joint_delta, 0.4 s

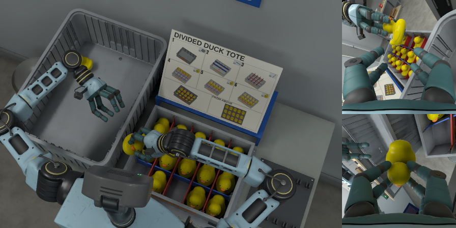R joints 80 32 -82 127 -96 53 29, 317 102 301, -4 70 -71, -44 -65 -62, 27, tips 19 -21 130, 19 22 130, -19 21 131, -19 -21 131. L joints 52 70 -54 92 143 -94 -57, 393 232 305, -35 -84 -41, -39 54 -75, 54, tips 18 35 131, 19 -35 131, -19 -32 131, -19 32 131. Torso joints 680. Base. Camera -111 -224 1699, 37 18 -91, 40 -92 -1

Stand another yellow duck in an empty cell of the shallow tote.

R558537373593419674411485t499510497i500484494m500484494r500516494 L546473519355487371479499t500500500i500501500m500498500r500501500 T501 B500500500
